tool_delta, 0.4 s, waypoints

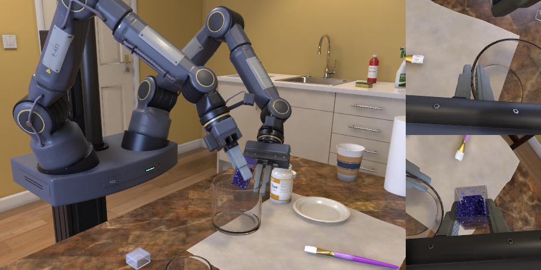R 93 283 720, 45 82 -34, 5 -41 -91, 36. L 141 349 791, -25 71 -66, -93 0 36, 6. Camera 457, 0 26 97, 100 -1 0

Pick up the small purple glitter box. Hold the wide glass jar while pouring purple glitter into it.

R460469468491485470497 L500500500500500500497
